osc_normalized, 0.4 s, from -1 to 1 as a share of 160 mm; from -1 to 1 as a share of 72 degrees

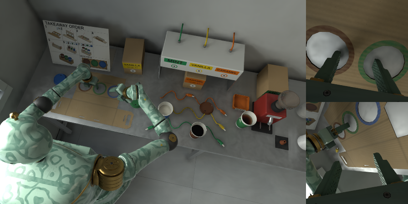R 482 -103 173, 12 69 -72, -30 -66 -69, 60. L 569 110 12, 0 1 -100, -3 -100 -1, 60. Base. Camera 45 -398 1277, 37 6 -93, 20 -98 1

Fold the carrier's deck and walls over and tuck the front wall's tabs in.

[0.017, 0.013, 0.033, 0.070, 0.083, -0.088, -0.09, -0.002, 0.000, 0.006, 0.000, 0.001, -0.002, 0.13, 0.000, 0.000, 0.000]
